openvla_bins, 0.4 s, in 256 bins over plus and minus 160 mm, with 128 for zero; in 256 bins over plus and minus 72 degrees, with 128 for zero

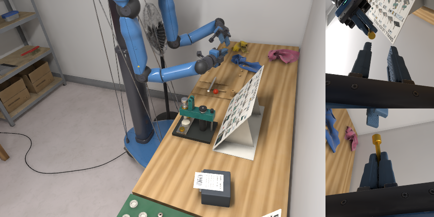R 359 -330 1448, 70 -49 52, -10 -79 -61, 7. L 381 -403 1532, 2 73 -68, 87 33 38, 31. Base. Camera 1717, -10 -78 -61

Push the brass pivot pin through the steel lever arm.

128 128 129 128 128 128 0 118 143 115 115 140 127 83 128 128 128
